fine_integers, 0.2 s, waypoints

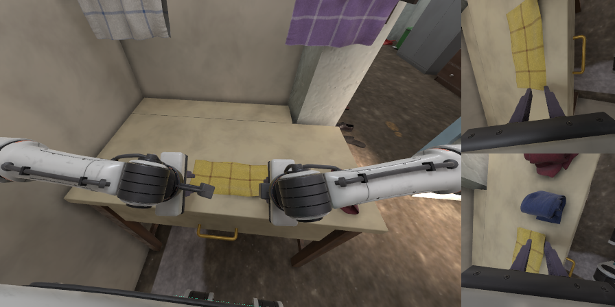R 410 -76 840, 51 3 -86, -85 -7 -51, 35. L 407 155 840, 52 2 -86, -85 -6 -52, 32. Base. Head 6 49. Camera 148 8 1286, 66 7 -75, 10 -100 0
41012,-7605,83967,-19817,18392,-5177,3494,40685,15538,84023,-19760,18464,-5283,3239,0,0,0,993,8502

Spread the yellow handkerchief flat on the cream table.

45888,-6114,84967,-22646,16633,-3077,4094,40834,14045,85023,-22719,16851,-4067,4134,41,1,0,994,8493
